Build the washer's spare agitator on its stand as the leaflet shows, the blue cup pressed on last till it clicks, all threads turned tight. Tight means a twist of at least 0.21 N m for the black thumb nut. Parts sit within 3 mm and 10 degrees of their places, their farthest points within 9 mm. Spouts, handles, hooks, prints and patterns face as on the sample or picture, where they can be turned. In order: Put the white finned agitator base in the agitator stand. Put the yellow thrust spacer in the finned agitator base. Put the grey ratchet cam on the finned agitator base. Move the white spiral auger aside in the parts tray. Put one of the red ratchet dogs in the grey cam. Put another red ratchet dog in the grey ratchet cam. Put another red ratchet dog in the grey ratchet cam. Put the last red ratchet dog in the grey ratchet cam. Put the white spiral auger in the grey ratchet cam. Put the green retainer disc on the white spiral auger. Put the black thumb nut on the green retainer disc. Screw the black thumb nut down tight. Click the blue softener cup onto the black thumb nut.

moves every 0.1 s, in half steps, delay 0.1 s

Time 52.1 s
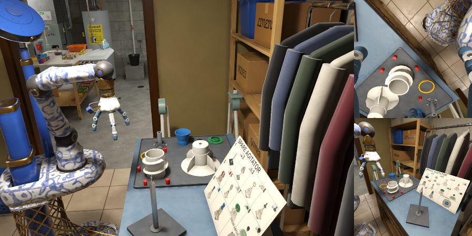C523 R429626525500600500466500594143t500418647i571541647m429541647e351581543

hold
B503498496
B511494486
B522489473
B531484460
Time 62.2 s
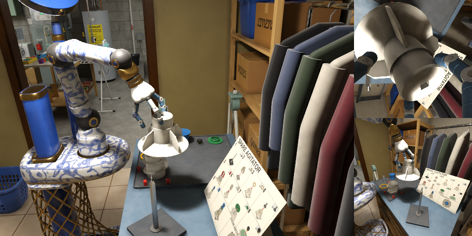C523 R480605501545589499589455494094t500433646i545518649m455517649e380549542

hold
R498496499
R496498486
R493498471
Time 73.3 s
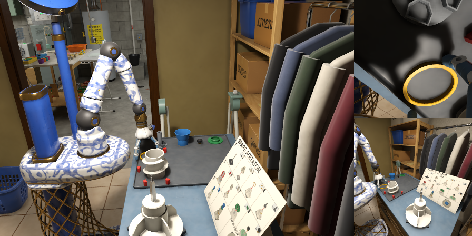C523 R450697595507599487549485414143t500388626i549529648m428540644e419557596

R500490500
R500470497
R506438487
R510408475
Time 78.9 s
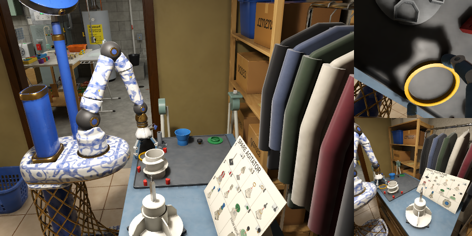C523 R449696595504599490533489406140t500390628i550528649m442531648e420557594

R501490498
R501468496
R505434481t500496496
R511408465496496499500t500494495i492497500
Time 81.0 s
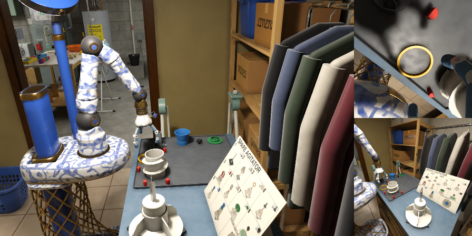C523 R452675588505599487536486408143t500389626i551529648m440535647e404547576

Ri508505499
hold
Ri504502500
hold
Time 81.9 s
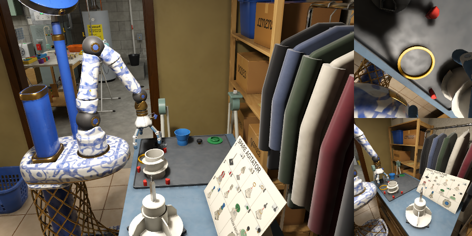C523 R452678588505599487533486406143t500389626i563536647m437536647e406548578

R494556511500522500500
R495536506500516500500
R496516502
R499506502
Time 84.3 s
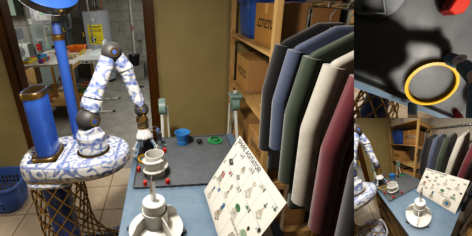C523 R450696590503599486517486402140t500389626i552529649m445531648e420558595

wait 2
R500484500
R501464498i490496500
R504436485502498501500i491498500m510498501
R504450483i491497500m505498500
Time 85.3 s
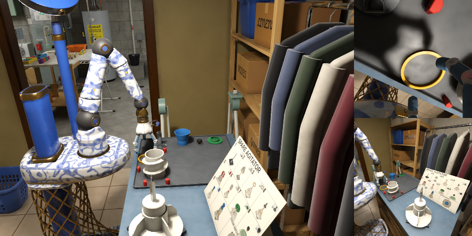C523 R451687588503599487518487402125t500389626i541524649m455526649e413552587

Ri507504499m491505499
Ri510506500m489506499
Ri510506500m489506499
Ri510506499m489506498
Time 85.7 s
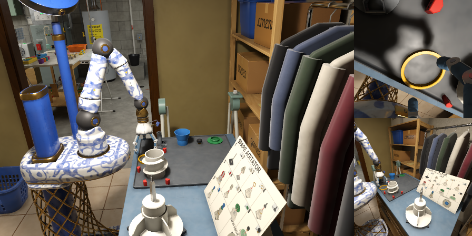C523 R451687588503599487518486403132t500389626i545526649m450529649e413552587

Ri511506498m491506498
Ri511506498
Ri509505498
Ri506504499
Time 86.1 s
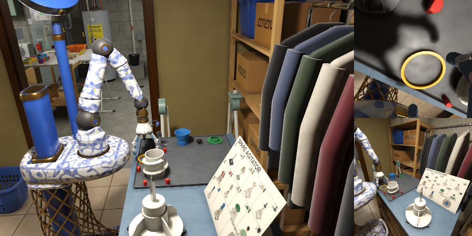C523 R451687588503599487518486403143t500389626i557533648m439536647e413552587

Rm499500500
hold
hold
R497504503
R498508506
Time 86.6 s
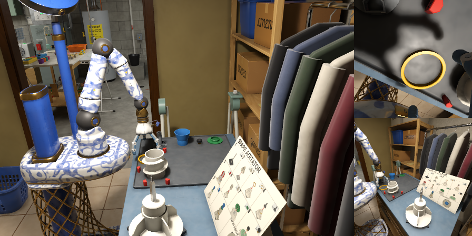C523 R451687588503599487518486403143t500389626i563536647m437536647e413552587

R496512507500502500500
R498510509
R499506504
hold
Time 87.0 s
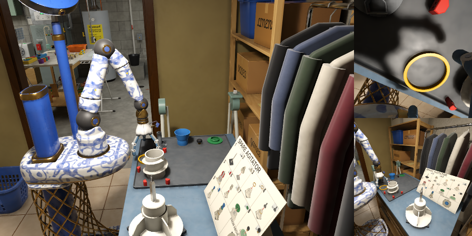C523 R450689590503599487517486402143t500389626i563536647m437536647e414553589

hold
hold
R499508502
R500518500
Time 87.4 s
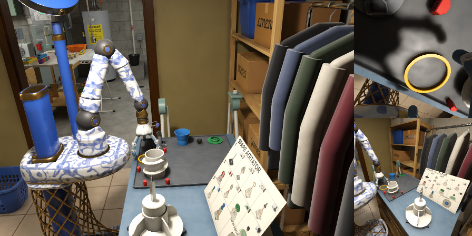C523 R450689590503599487517486402143t500389626i563536647m437536647e414553589

R500528500
R500530500
R500526500
R500518500500500500500
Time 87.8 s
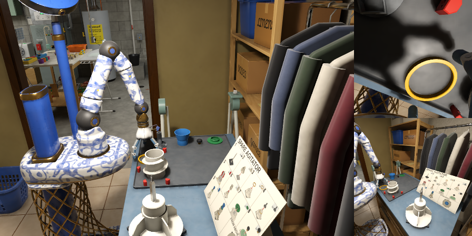C523 R450695590502599486517486402143t500389626i563536647m437536647e419556593

R500510500
hold
hold
hold
Ri491494502m509495502
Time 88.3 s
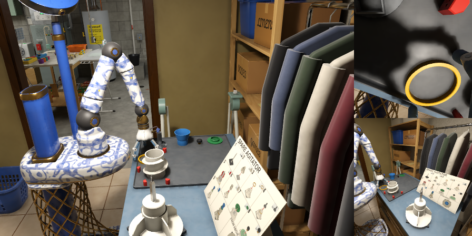C523 R450697590502599486517486402143t500389626i563536647m437536647e421558595

Ri489494502m511494502
Ri489494502m511494502
Ri489494501m511494501
Ri489494501m511494501
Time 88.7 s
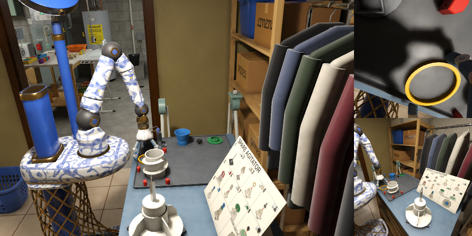C523 R450697590503599486517486402143t500389626i555532648m444532648e421558595

Ri489494501
Ri489494501
hold
hold
R499484502
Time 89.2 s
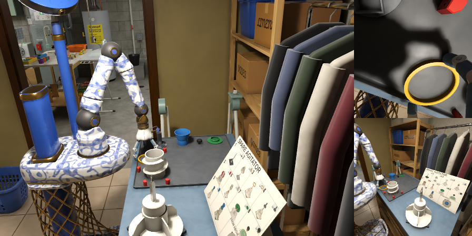C523 R450696589503599486516486402140t500389626i552529649m445530648e420558595

R499462502
R500426500
R498398496499498502500i491497500
R498402493i493497500
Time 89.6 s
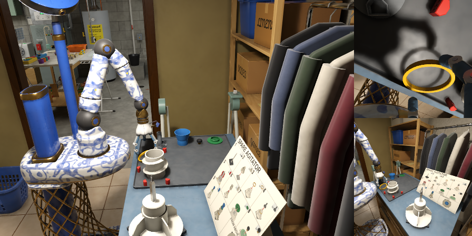C523 R451686590503599487517486402129t500389626i545525649m454527649e414553589

R501446496
hold
hold
R498500499500498500500
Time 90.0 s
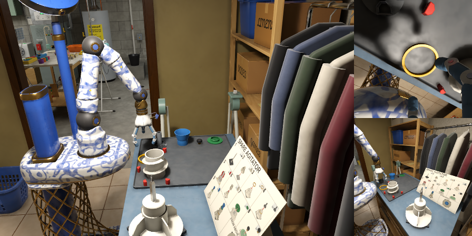C523 R451676589503599486518486403125t500389626i540523649m455526649e404548578

hold
R500500500500500500500
hold
Ri504502498m496502498
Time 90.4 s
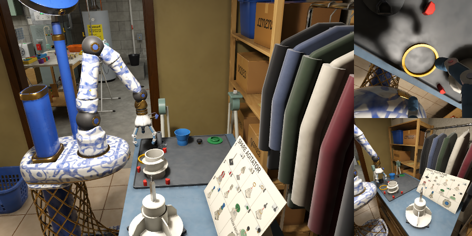C523 R450676589503599486518486403125t500389626i540523649m455526649e404548578

Ri511506500m489506499
hold
Ri510506499m489506498
Ri510506498m491505498
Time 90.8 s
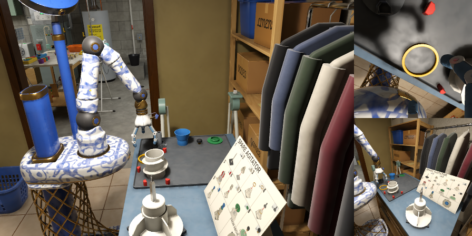C523 R450676589503599486518486403139t500389626i550528649m445531648e404548578

Ri510506498m493504498
Ri509505498
Ri507504499
Rm499501500
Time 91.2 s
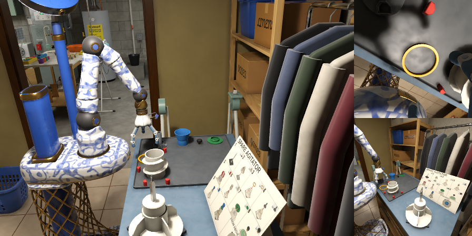C523 R450676589503599486518486403143t500389626i560534647m438536646e404548578

hold
hold
R500510500
R499526502
R499546504500502500500
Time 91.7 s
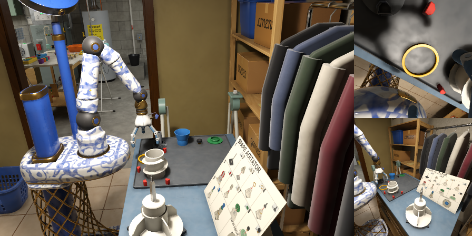C523 R450677589503599486519486403143t500389626i563536647m437536646e405548579

R499558507
R501552506500502500500
R500534503
R500516500
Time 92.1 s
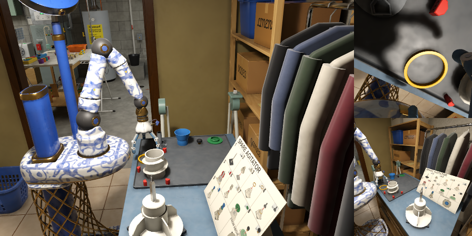C523 R450687590502599486517485403143t500389626i563536647m437536646e412553589

hold
hold
hold
hold
R502508501
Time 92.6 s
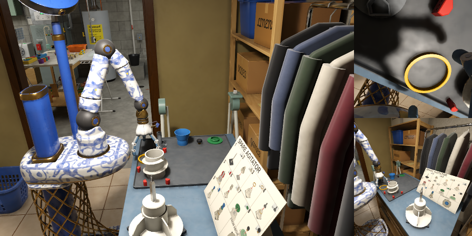C523 R450689590502599486517486403143t500389626i563536647m437536646e414554591

R502518501
R500526500
R500528500
R500526500
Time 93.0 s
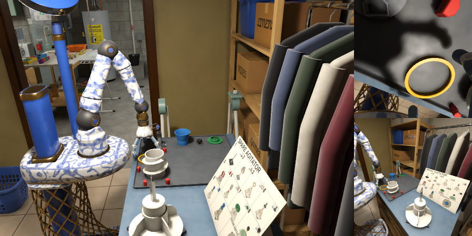C523 R450693590502599486517486403143t500389626i563536647m437536646e417555593

R500518500
R500510500
hold
hold
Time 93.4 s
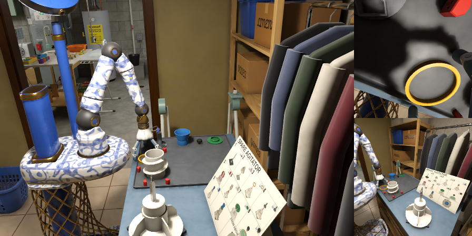C523 R450697590502599486517486403143t500389626i563536647m437536646e420558596

hold
Ri491495502m511494502
Ri489494502
Ri489494502m511494502
Ri489494501m510494501
Ri489494501m511494501
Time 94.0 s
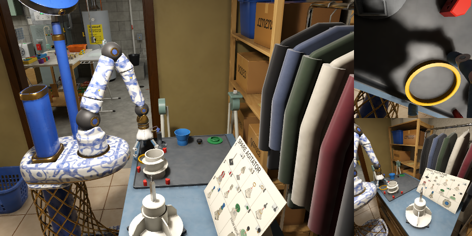C523 R450697590503599486517486402143t500389626i556532648m444533648e420558596

R502500501502500501500i489494501
Ri489494501
hold
hold
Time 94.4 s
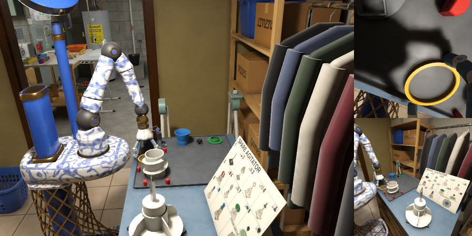C523 R450696590503599486517486402141t500389626i552530649m445531648e420558595

R500486500
R501466498
R506432484
R508408468500496500500i491497500
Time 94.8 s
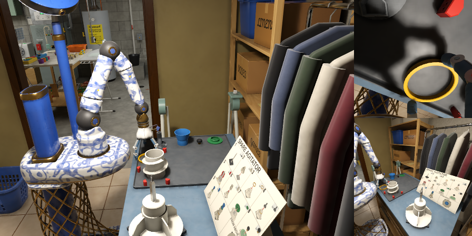C523 R451693590503599487517486402134t500389626i550527649m450528648e418556593

R509414464i493497500
R505454478
hold
R502500501
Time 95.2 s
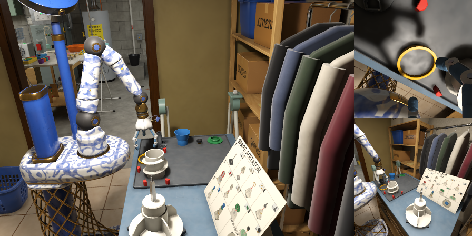C523 R452678585503599488519487403125t500389626i541523649m454527649e406548579

hold
Ri504502498m496502498
R500500500i511506500m489506499
hold
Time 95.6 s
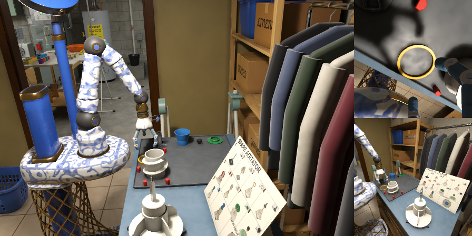C523 R452678585503599487519487403125t500389626i540523649m454527648e406548579

Ri510506499m490505499
Ri511506499m492505499
Ri511506498m493504499
Ri510506498
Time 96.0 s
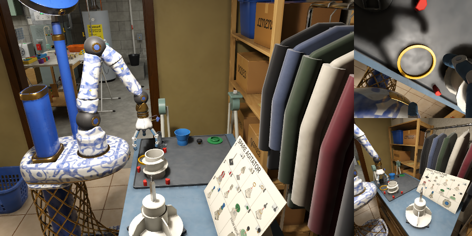C523 R452678585503599487519486403143t500389626i553530649m442533647e406548579

hold
hold
hold
R500510503500504500500
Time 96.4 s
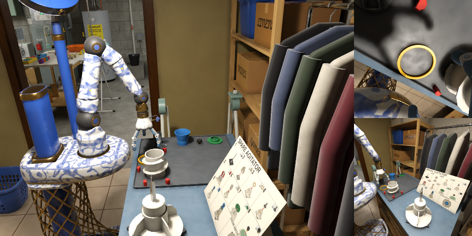C523 R452678585503599487519486403143t500389626i562536647m438536647e406548579

R499522507500510500500
R500536513500520500500
R500546516500526500500
R501542514500522500500
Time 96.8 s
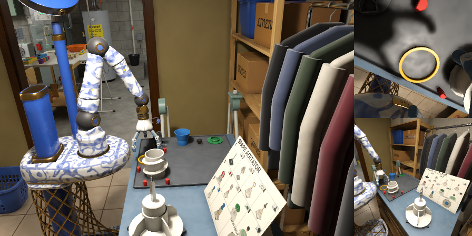C523 R452682586502599486512486402143t500389626i562536647m438536647e410550584

R501530508500514500500
R499514504
hold
R500500500
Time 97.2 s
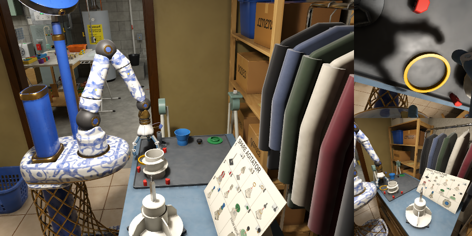C523 R452689588500599486500486401143t500389626i562536647m438536647e415554591

hold
R500500500500502500500
R500508500
R500516500
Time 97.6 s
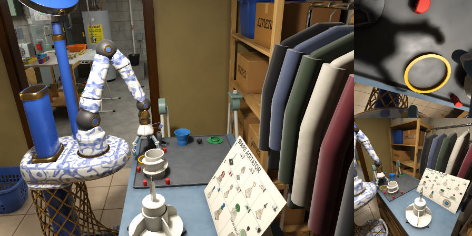C523 R452689588500599486500486401143t500389626i562536647m438536647e415554591

R501526498502500501500
R501530498
R500526500
R499518502
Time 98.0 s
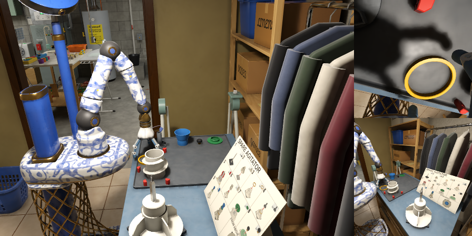C523 R452694588500599486499486401143t500389626i562536647m438536647e420557594

R500508500
hold
R500500500
hold
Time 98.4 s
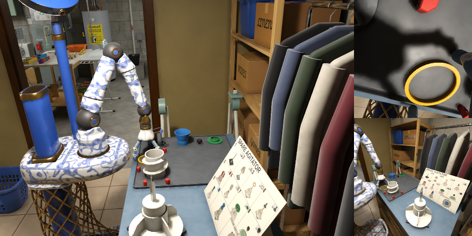C523 R452697588500599486499486401143t500389626i562536647m438536647e422558595

Ri495497500m505497500
Ri489494502m511494502
Rm511494502
Ri489494501m511494501
Ri489494501m511494501
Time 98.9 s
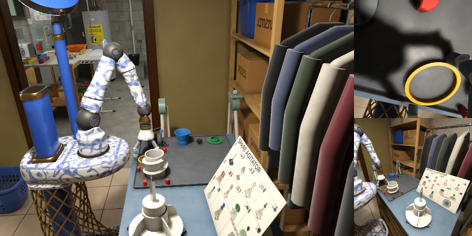C523 R452696588500599486499486401143t500389626i554531648m443533648e422558595

Ri489494501
Ri489495500
Ri489496500
Ri490497500
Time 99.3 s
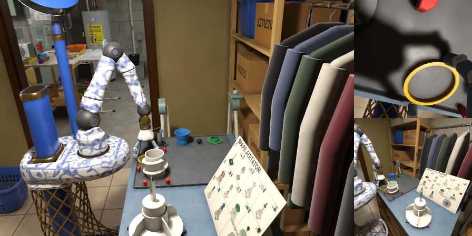C523 R452696588500599486499486401141t500389626i552528648m444532648e422558595

Rm511495501
hold
Ri491499500m511494501
hold
R502498501
R502484501i491499501
R500462500
R498428499500498500500m511496501
